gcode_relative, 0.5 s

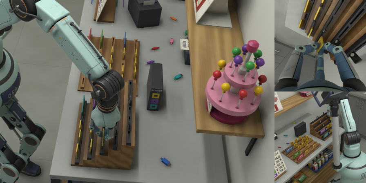R 540 -182 986, -1 1 -100, 95 32 0, 0, tips 0 -9 146, 5 4 146, -5 4 146. Base. Camera 804 -989 2132, -14 67 -73, 94 32 11

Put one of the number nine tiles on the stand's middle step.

G91 G1 X0.0 Y-0.9 Z-4.9 A-0.3 B0.3 C0.0 S34.5
